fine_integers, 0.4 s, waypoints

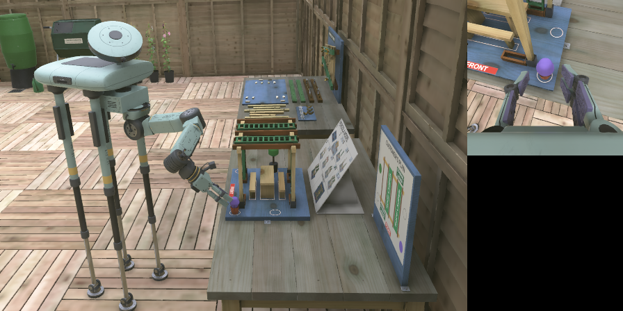R 850 -265 96, 56 45 -70, 64 -77 1, 59. Base. Camera 1693 -1658 962, -46 80 -39, 88 48 -4
85034,-26545,9598,-25240,-9120,-10658,5857,0,0,0

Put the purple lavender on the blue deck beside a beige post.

79510,-32257,13254,-25276,-9144,-10594,5857,-1,5,4
